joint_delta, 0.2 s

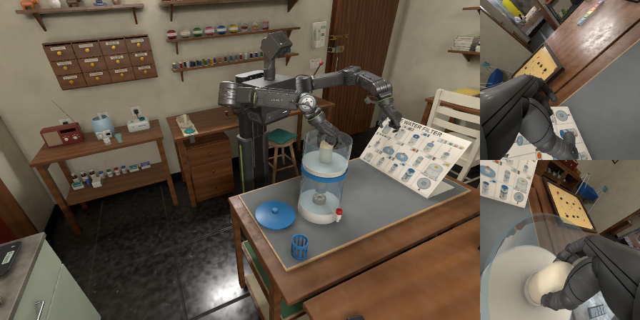R joints 127 47 -123 98 102 -47 19, 576 -181 1104, 0 0 -100, 88 48 0, 42, tips 12 7 104, 20 60 105, 5 62 105, -8 34 48, -18 34 43. L joints 104 47 -101 87 82 -57 30, 631 212 1064, 0 -1 -100, -97 26 0, 34, tips 13 -7 93, 13 -71 93, 5 -37 62, -8 -34 56, -18 -33 50. Torso joints 723. Base. Camera 1044 -946 1570, -70 50 -52, 61 79 -7

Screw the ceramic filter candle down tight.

R524486475528416489674485t502533493i498483495m500481493r500500500l500500500 L500500500501499500501501t500500500i500500500m500500499r500500499l500500500 B500500500
